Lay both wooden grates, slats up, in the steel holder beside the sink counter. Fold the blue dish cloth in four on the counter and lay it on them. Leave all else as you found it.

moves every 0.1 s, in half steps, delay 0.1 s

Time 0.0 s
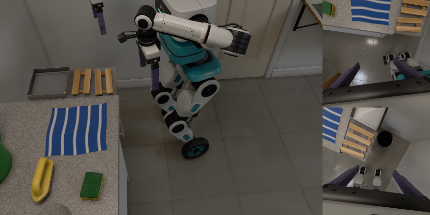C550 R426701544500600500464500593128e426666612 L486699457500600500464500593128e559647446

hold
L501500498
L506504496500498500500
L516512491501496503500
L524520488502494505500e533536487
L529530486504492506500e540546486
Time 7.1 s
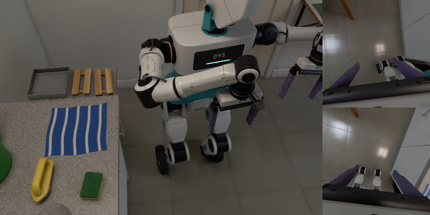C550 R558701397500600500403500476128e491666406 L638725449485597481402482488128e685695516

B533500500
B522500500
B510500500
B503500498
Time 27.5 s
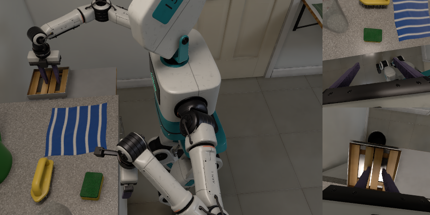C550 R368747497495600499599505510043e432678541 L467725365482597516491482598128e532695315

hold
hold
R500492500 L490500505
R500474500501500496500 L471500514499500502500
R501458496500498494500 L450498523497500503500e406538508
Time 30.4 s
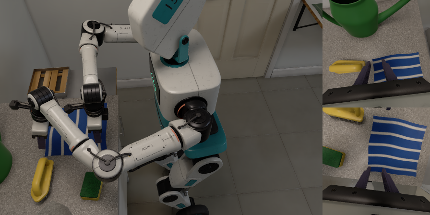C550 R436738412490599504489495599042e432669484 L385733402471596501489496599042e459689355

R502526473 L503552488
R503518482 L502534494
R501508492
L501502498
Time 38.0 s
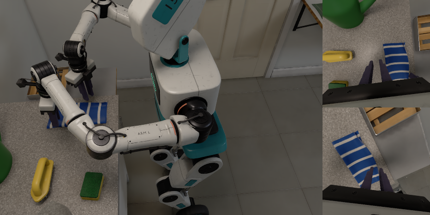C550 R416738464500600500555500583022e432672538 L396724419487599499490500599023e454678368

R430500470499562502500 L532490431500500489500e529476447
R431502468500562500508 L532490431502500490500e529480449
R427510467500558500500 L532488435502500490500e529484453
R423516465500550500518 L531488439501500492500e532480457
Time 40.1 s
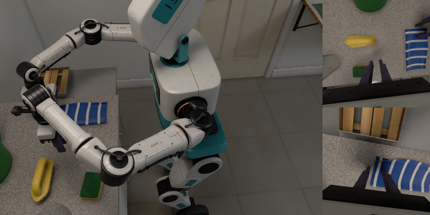C550 R378750449504600500599496511046e425680504 L410718390500600500489500599023e468670346

R502512501
R506512502501500498477
R510510502
R510512502501500498490
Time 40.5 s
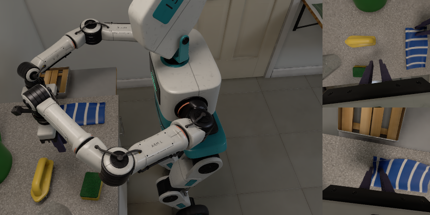C550 R378750449504600500599496511024e425680505 L411718390499600500489500599023e468670346

R514512503501500496490
R514512503502500494493
R516510504501500496494
R516510504
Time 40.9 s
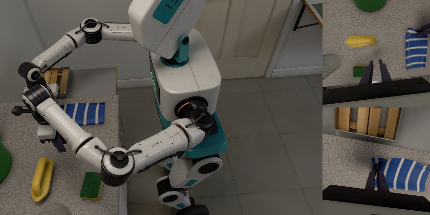C550 R380750449505600500599495511008e425680505 L411718390500600500489500599023e468670346

R514510503
R512510503
hold
R504506501
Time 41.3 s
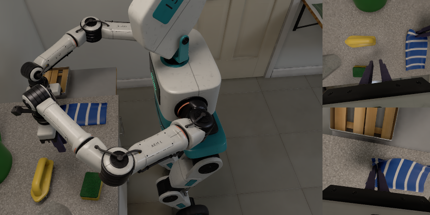C550 R383750449506600501599494511008e425680508 L410718390500600500489500599023e468670346

R508492501500500500500
R513478501499500504500
R516466502499500508500
R523462502499500508500
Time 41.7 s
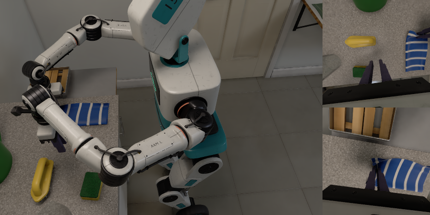C550 R385748449505600500599495511008e426678510 L410718390500600500489500599023e468670346

R526460504
R528464505499500502500
R529470503e507474516
R525478503
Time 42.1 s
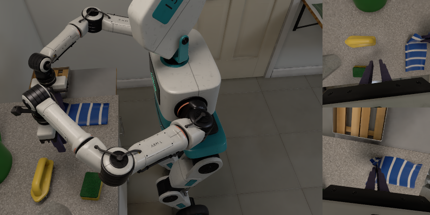C550 R389741450500600500599500511008e427673516 L410718390500600500489500599023e468670346

R514488501
hold
hold
hold
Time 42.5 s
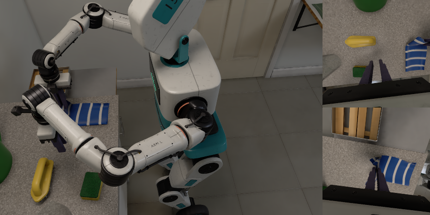C550 R393737450500600500599500511008e428670518 L410718390500600500489500599023e468670346

R521494502500500504500
R543488504500500511500
R562482507499500514500
R576484509499500514500
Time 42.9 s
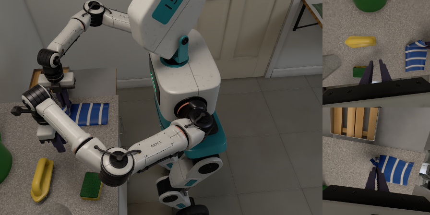C550 R398735451496600500599504511008e428668521 L410718390500600500489500599023e468670346

R582492509497500512500
R581504508498500510500
R570520508500500506500
R562532507500500504500
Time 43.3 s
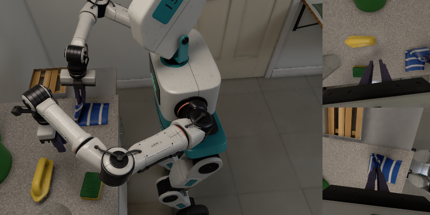C550 R415734453485599498598515511007e432664529 L410718390500600500489500599023e468670346

R551542507500500504500
R543544504500500504500e497504497
R535540503499500502500e497506492
R529532503499500502500e496506494
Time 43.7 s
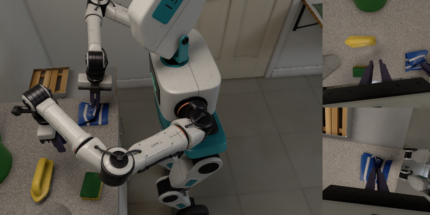C550 R426742454481598498597520511007e431664529 L410718390500600500489500599023e468670346

R516520502
hold
hold
hold
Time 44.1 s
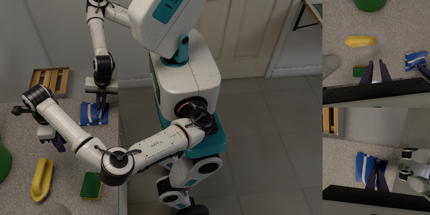C550 R430747454480598498597521511007e431665528 L410718390500600500489500599023e468670346

hold
R500500500500500500515
hold
hold
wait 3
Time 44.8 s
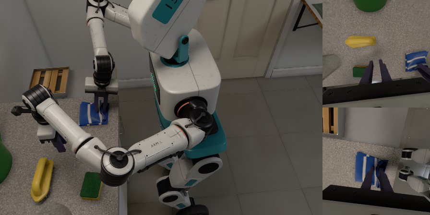C550 R430747454480598498597521511022e431665528 L410718390500600500489500599023e468670346

R504500500501500498500
R521500502501500487500
R535502503502500479500
R541502505503500482500
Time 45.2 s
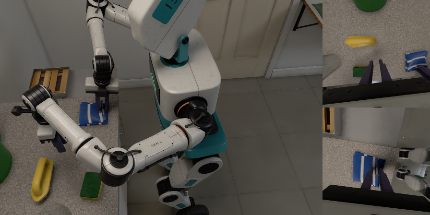C550 R433747455486599498598514511022e431666529 L410718390500600500489500599023e468670346

R539496505501500487500
R531476504501500492500
R512458503500500494511
R476456495500500494500
